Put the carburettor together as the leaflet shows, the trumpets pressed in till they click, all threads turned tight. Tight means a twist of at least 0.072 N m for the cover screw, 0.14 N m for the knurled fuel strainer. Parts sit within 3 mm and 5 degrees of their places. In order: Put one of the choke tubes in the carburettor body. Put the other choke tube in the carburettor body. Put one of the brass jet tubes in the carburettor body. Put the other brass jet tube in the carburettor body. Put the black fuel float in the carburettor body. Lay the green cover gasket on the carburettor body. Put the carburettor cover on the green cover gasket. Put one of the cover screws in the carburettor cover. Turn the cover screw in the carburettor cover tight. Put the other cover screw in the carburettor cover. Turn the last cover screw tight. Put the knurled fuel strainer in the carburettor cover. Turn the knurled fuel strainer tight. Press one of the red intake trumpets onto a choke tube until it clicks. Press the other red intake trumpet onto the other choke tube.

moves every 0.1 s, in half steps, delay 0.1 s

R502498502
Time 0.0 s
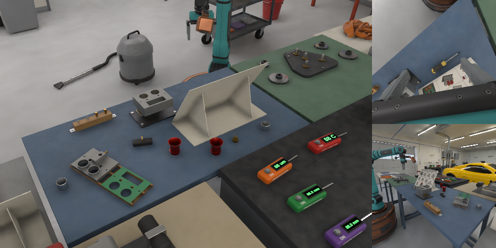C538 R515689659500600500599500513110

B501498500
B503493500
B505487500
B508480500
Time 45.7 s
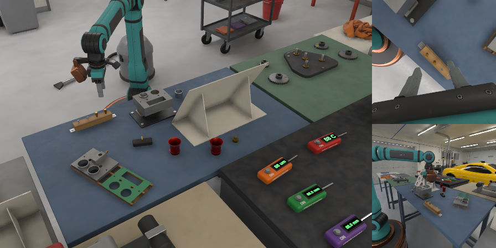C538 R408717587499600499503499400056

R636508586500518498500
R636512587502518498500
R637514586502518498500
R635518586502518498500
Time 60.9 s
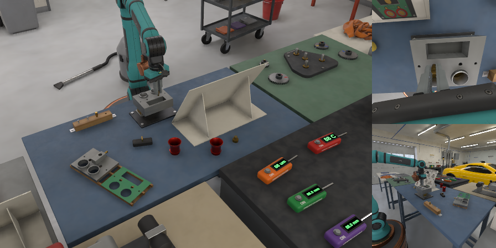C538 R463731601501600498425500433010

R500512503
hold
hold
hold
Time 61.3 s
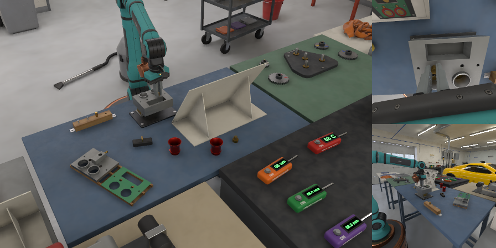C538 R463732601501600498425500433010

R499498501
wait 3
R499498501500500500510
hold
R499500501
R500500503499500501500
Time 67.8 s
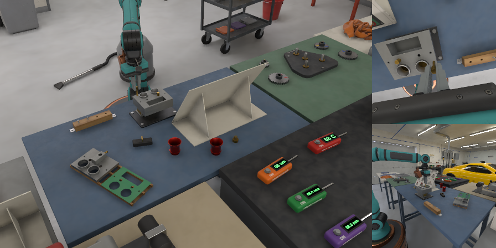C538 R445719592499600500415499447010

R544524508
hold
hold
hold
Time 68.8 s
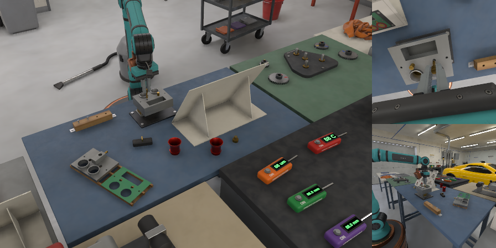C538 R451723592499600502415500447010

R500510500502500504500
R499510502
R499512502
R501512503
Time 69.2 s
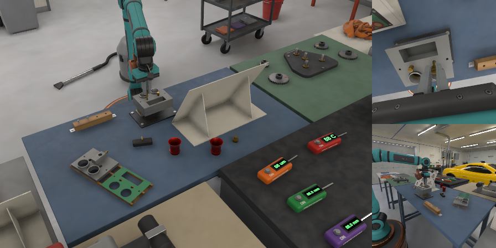C538 R451725592497600503415499447010

R501512503
R501510503
R499510502
R500510500
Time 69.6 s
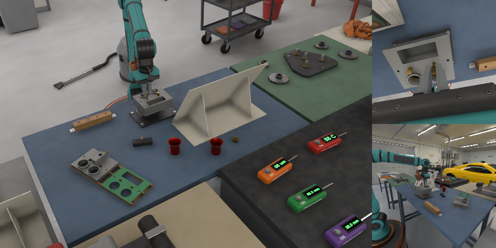C538 R451727592497600503415499447010

R500512500
R500512500
R502514501
R502514501
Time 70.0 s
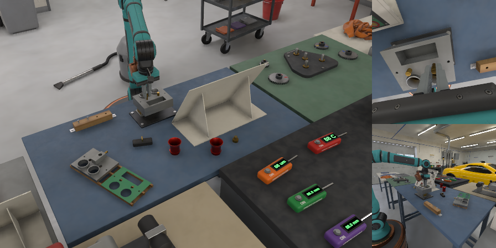C538 R451729592497600503415499447010

R502516501
R500516500
R500518500
R500516500
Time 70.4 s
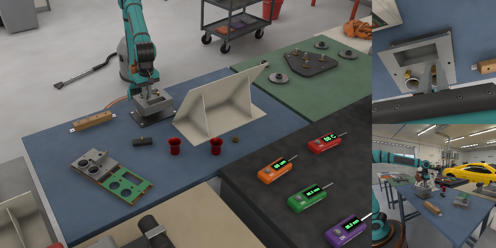C538 R451731592497600503415499447010

hold
hold
R503504499
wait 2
R503502499500500500510
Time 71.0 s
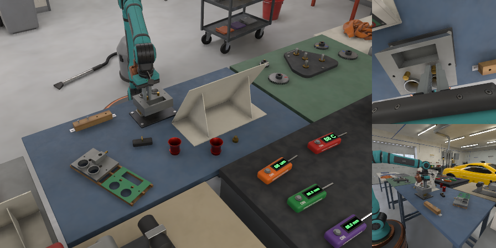C538 R451732592497600503415499447010

R503500499
hold
R498494503
hold
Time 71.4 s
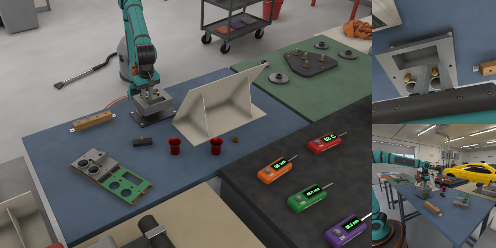C538 R451733592497600504415499447020

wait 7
R499498502
hold
hold
R499484502
R499470502498498499500
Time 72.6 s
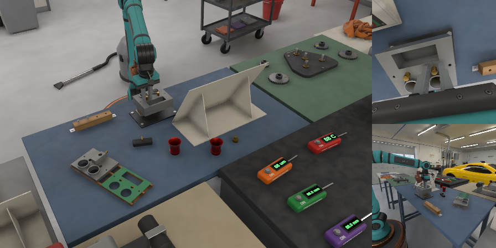C538 R451732592497600504415499447020

R498462492498482499500
R497464479498460499500
R496472455501424498500
R495478434500394497500
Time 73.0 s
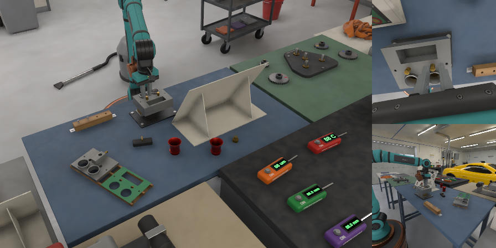C538 R450726589497600502427499431020

R495488418500376497500
R493494410499370498500
R491502406499368498500
R493508405499368498500
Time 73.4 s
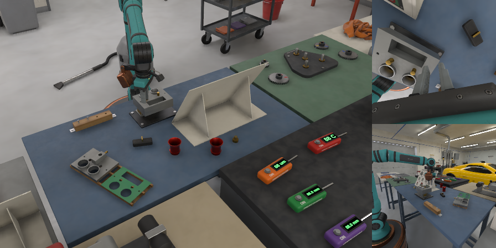C538 R449725574498600501493501400020

R493516406500370498500
R493522408498370498500
R491530409499368497500
R492540411501366498500
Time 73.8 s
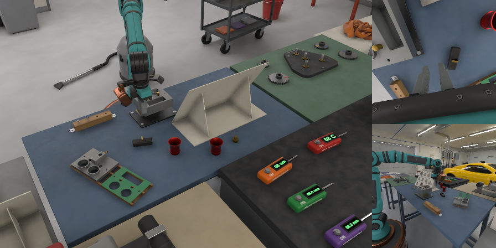C538 R448729558499600500564500423020

R494552420501364498500
R494564433502364499500
R496566453500382500500
R496564472500408500500
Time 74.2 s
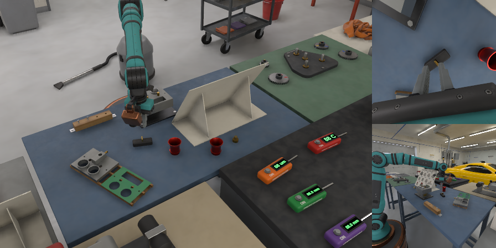C538 R447739545500600501600501490020

R499546486500442500500
hold
hold
hold
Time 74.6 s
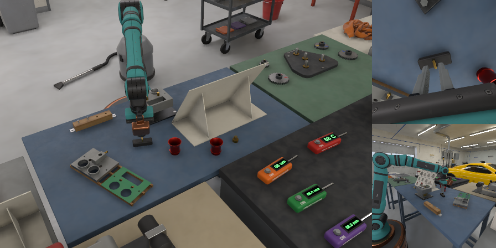C538 R447745543499600501599501516020

hold
R502514502498498498500
R502528500
R502536500
R502534500
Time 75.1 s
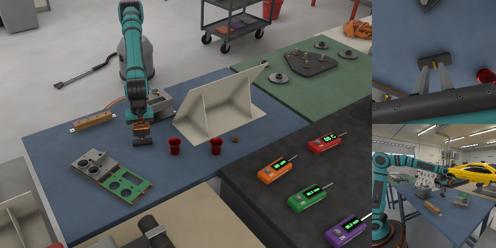C538 R447748543500600500599500517020

R500522502
R500510502
hold
hold
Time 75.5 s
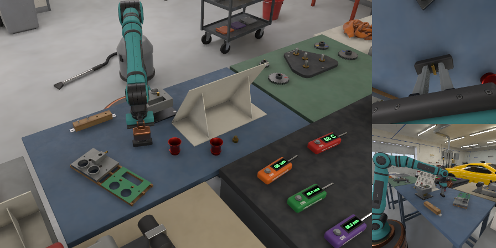C538 R447752543500600500599500517020

R500498502498500500480
hold
hold
hold
hold
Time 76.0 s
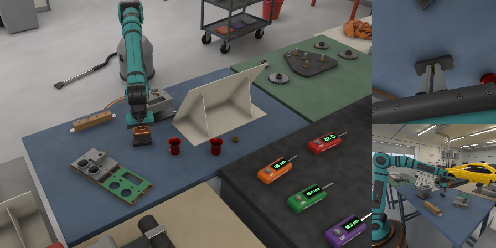C538 R447752543500600499599500517005

hold
R503462509500496500500
R505428519500492500500
R513396545500484500500
R521386571500478500500
R529390596500474500500
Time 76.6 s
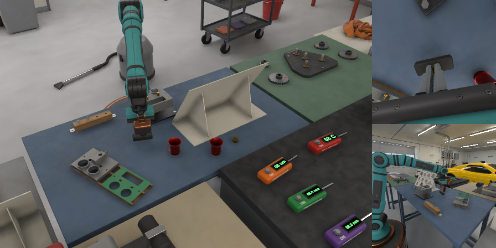C538 R448741547500600499598500522005

R533400615502472500500
R536416627502472501500
R539430635502472501500
R541452638501474498500
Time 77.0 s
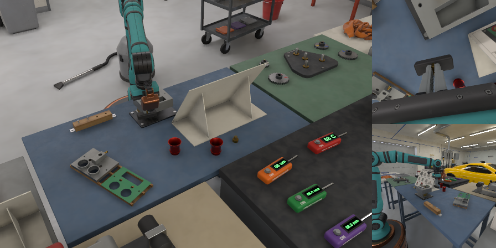C538 R454724566500600499593500538005

R540476635501474498500
R530510605501478498500
R519532571503484499500
R510534535
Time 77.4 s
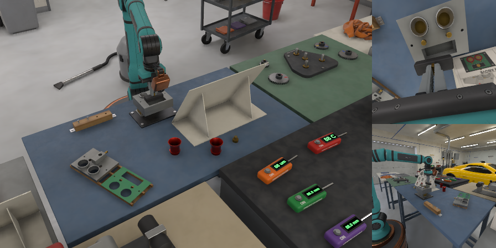C538 R460721587500600499586500551005

hold
R500506507
hold
hold
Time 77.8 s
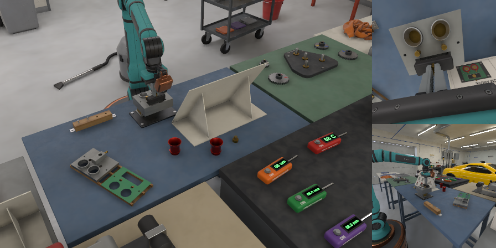C538 R461725590501600500585499553005

hold
R499500502
R500504500
R502508501
R502510501
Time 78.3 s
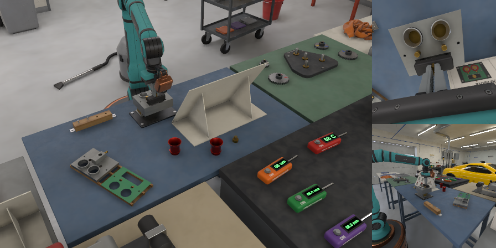C538 R461726590501600500585499553005

R499512502
R499512502
R499512502
R499512502
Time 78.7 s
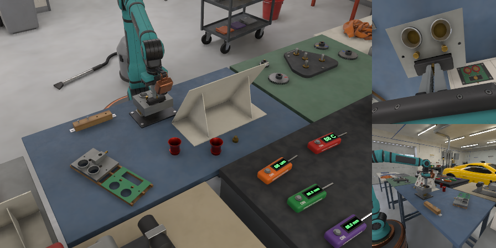C538 R461728590501600500585499552005

R499512502
R499510502
R499510502
R499510502
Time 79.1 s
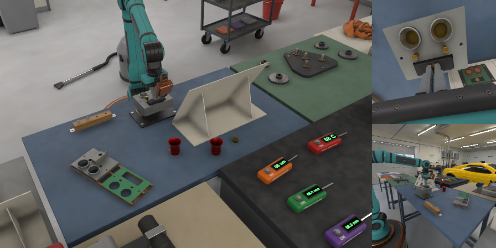C538 R461731590501600500585499552005

R499512502
R501512503
R501512503
R501512503
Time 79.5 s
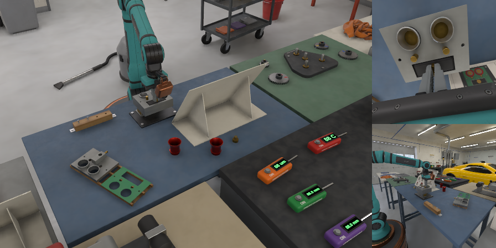C538 R461733590501600500585499553005

R499512502
R499510502
R499510502
R499510502
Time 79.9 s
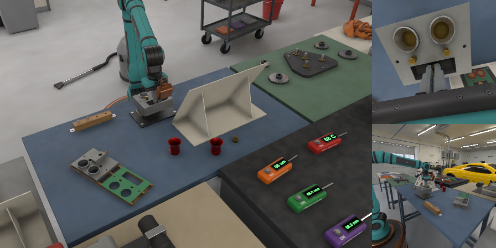C538 R461735590501600500585499552005

R499510502
hold
hold
hold
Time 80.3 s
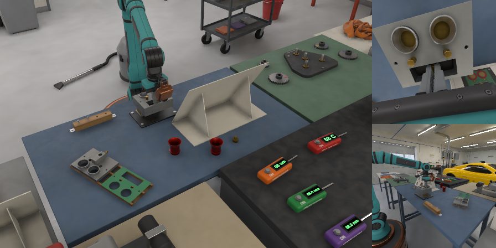C538 R461736590500600500585500553005

R499498502500500500510
R499498502500500500509
hold
hold
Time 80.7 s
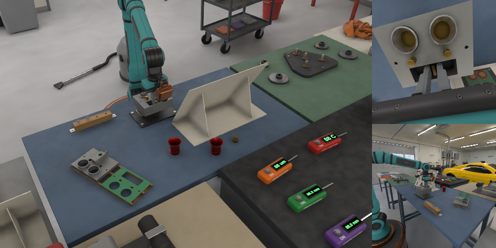C538 R461737590500600500585500553014

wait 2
R501482503
R499466497
R494456480500498500500
R489456453500496500512
R480468415500492500500
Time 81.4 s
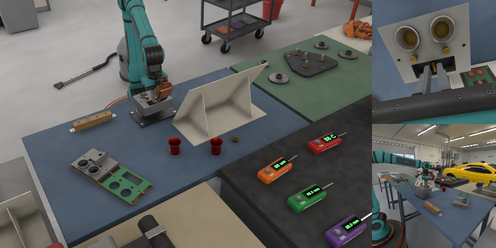C538 R461732588500600500585500553018

R473480381500490500511
R468496362500488500500
R465506354499488502512
R465514354497486500500
